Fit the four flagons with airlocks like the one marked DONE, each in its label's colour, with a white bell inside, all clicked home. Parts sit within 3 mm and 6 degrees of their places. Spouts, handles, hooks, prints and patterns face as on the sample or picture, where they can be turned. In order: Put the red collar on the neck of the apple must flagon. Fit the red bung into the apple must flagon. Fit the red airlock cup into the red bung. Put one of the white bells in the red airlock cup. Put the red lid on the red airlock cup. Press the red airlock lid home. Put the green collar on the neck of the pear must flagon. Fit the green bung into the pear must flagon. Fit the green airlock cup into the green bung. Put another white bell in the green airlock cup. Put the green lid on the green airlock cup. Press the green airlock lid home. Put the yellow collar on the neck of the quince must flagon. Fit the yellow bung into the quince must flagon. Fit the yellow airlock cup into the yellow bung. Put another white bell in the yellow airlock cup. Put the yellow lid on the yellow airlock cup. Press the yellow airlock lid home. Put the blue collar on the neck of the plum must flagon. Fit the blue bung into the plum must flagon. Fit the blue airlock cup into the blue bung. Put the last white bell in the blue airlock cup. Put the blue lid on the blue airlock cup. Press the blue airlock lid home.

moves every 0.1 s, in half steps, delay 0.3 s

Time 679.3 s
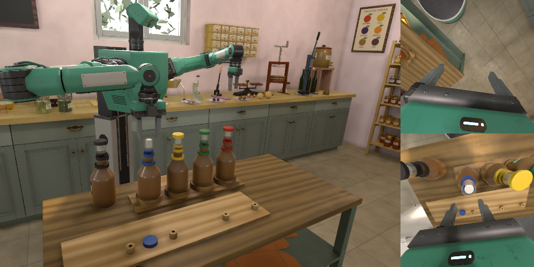C517 R460580465500600500588500547065e369531447 L553555646500600500542500591110e517516730

R513576422498522499500
R515578423498522499500
R514578425498522499500
R514580425498520499500e536512491
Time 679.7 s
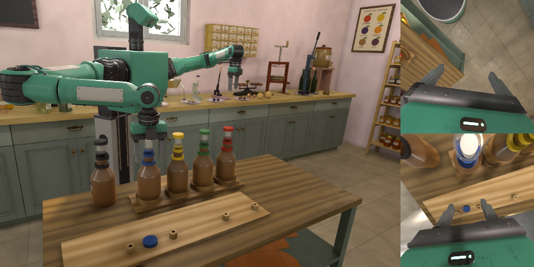C517 R463595448500600500594500534065e371533446 L553555646500600500542500591110e517516730

R513582426498518499500
R514580429498516499500
R510580438500512500500
R510576447501508498500
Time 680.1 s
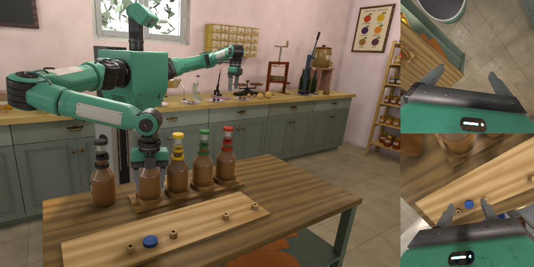C517 R466613431499600500598501519065e378536445 L553555646500600500542500591110e517516730

R507564461499504497500
R503550479498502499500
R500532491
R501518498
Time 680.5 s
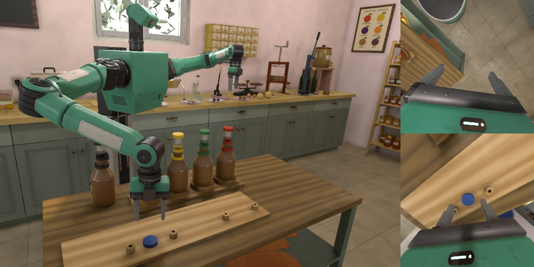C517 R468629418499600500599501512065e386541444 L553555646500600500542500591110e517516730

hold
R499502502
hold
hold
